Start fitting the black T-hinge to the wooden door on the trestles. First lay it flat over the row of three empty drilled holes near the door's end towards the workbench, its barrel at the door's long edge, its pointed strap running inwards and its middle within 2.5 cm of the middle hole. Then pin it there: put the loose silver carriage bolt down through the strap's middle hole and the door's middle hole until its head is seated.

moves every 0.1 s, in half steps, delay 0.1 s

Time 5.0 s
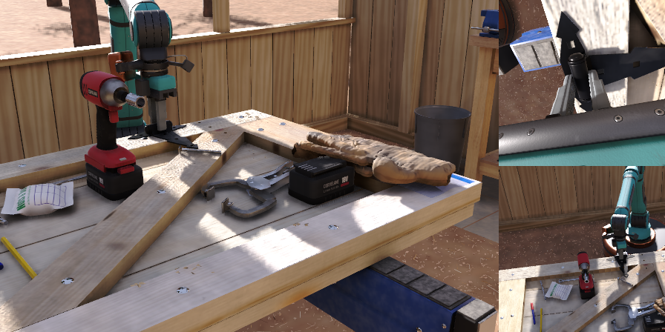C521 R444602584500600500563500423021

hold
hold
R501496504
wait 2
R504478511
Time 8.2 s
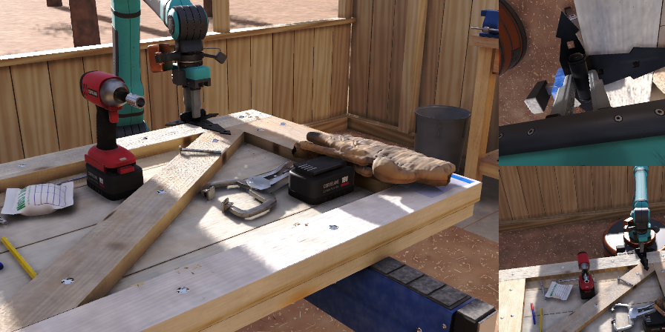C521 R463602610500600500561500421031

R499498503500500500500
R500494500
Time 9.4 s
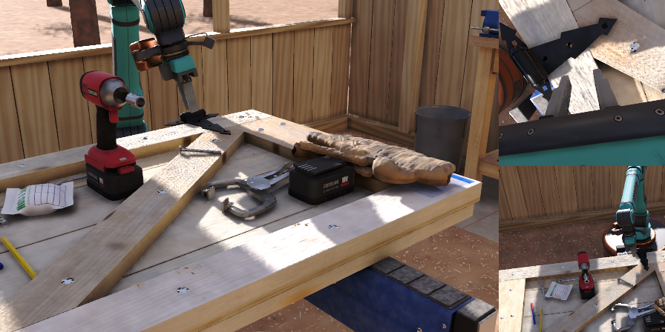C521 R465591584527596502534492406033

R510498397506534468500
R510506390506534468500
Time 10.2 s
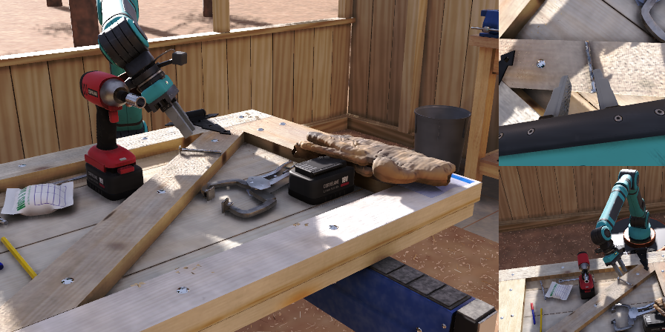C521 R467595546558581492494494400033

R502496499499502498500
hold
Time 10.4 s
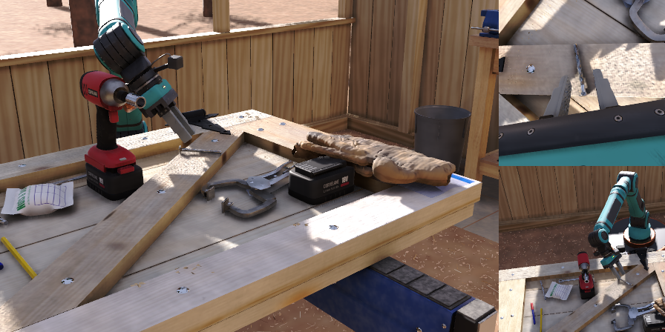C521 R467595545559580491492495400033

hold
R499516504502500499497
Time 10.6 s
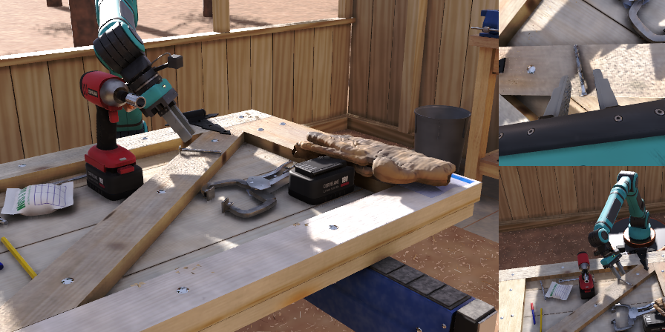C521 R467595545559580491492495400033

R500532506502502499495
R500540506
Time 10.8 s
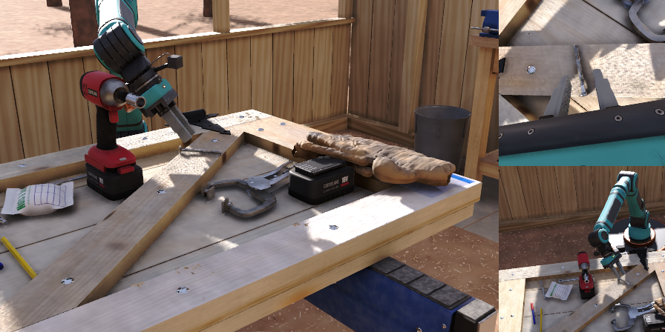C521 R467597545559580491492495400028

R499532504502502499500
R499518504
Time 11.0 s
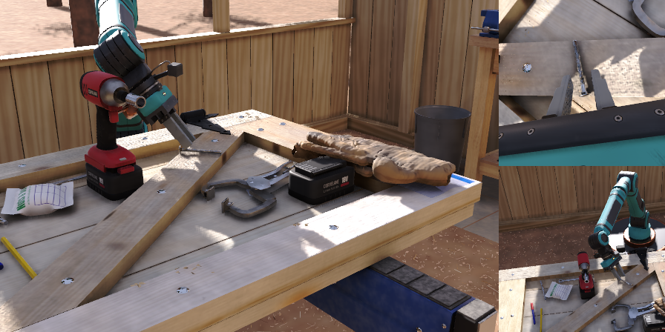C521 R467601545559580491491496400028

R499508503
hold
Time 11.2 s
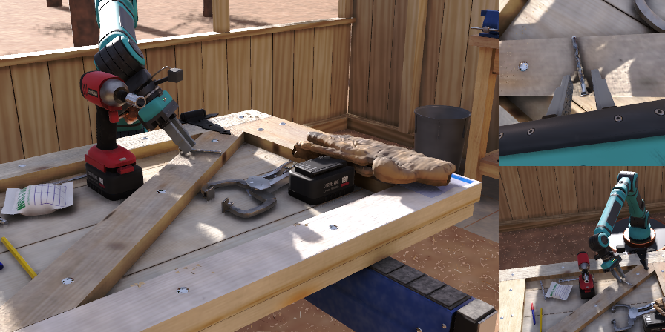C521 R467603545559580492491497400028

R501498504498500501472
hold
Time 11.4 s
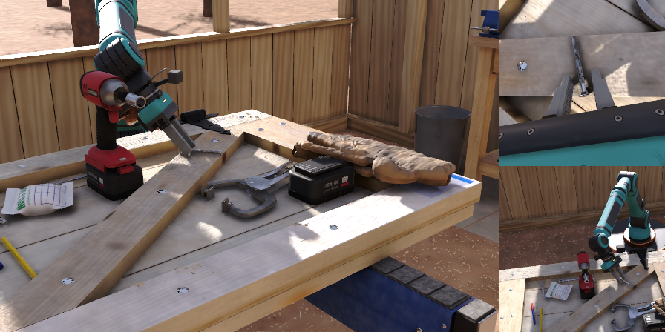C521 R467603545559580492491497400028

hold
hold
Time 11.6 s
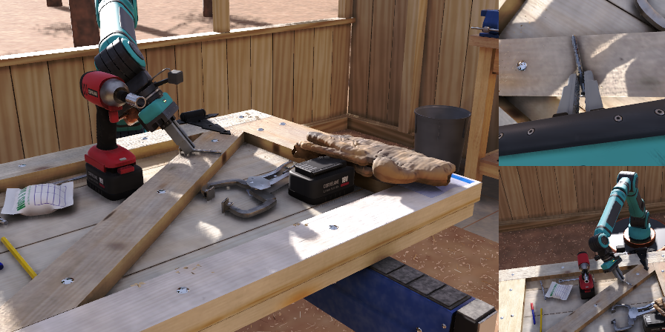C521 R467603545559580491491496400007

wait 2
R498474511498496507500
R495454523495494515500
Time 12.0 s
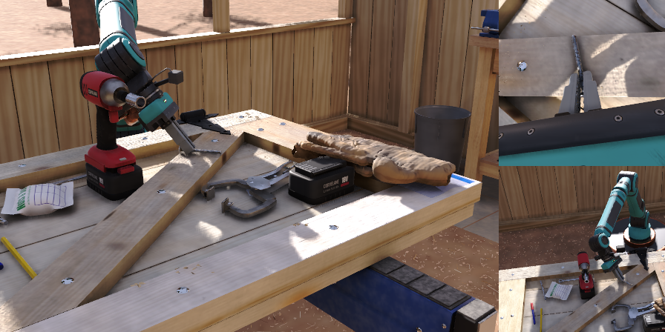C521 R467603545559580491491496400007

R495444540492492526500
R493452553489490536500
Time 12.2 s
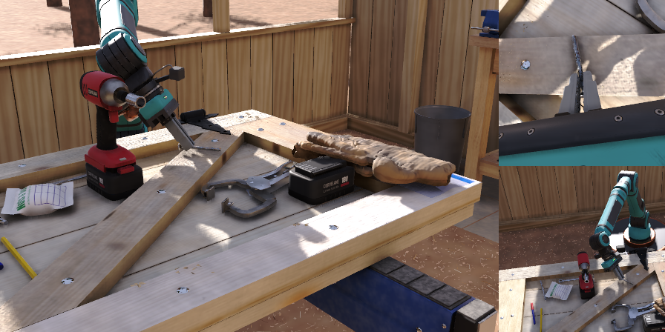C521 R467599548555583491494494400008

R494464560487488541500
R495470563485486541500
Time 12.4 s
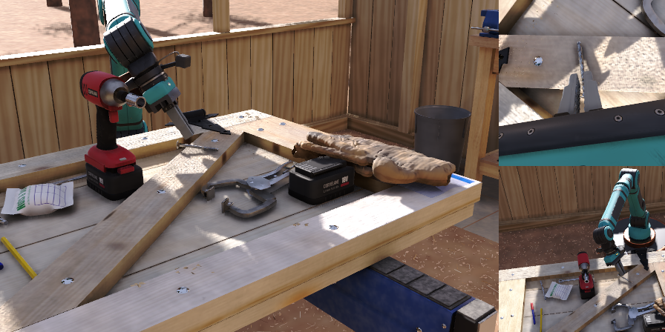C521 R466595552546588490498490401000

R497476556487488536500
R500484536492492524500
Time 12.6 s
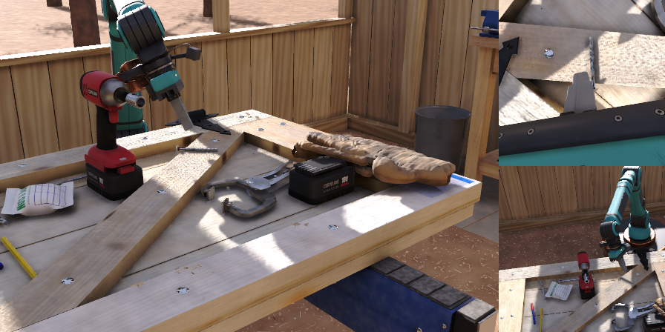C521 R466592558535593488504486401000

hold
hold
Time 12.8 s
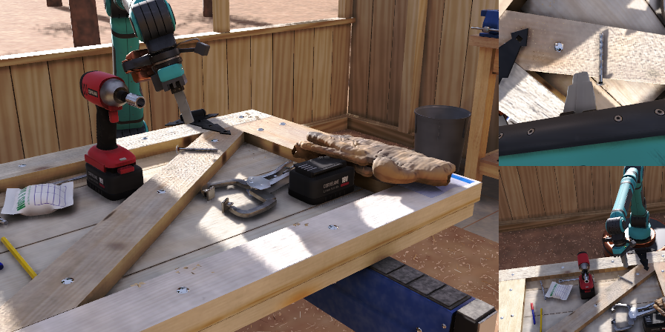C521 R466591561528595486507484402000

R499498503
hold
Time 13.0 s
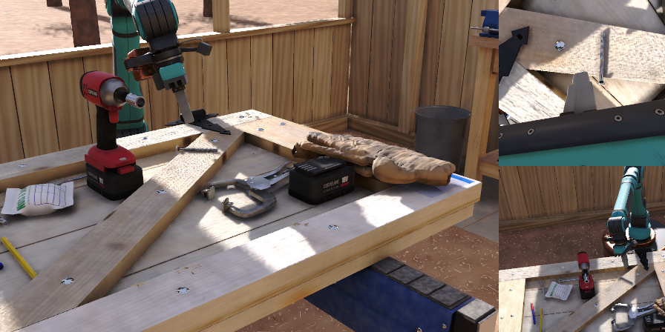C521 R466592560528595486507484402000

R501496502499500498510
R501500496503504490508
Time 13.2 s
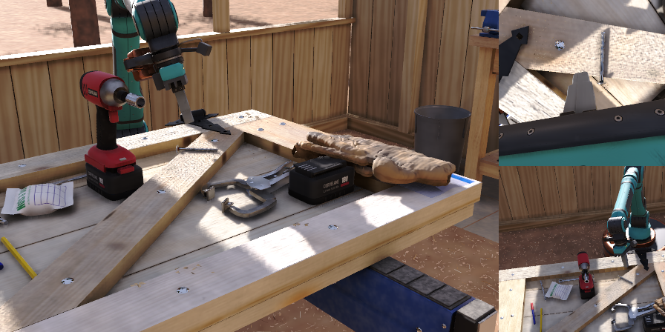C521 R466591561528595486507484402000

R500504487505508483510
R500506481508510476500
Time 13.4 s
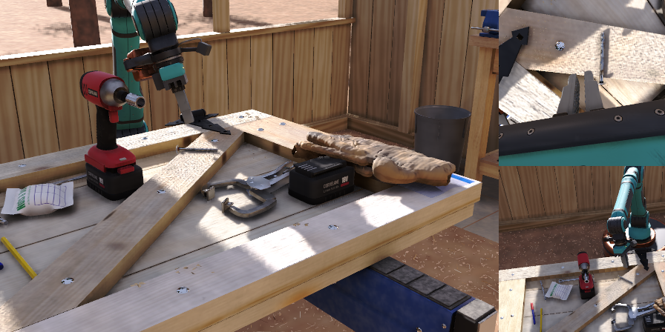C521 R466592560531594487505484401006

R498506477510512469515
R497506473511514466500
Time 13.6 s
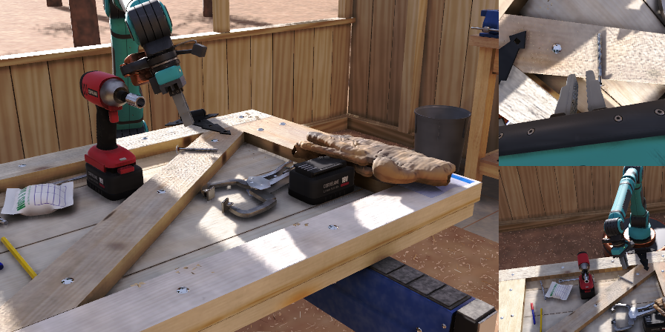C521 R466593558537592488501487401022

R497508473511514464507
R499508473511514466500
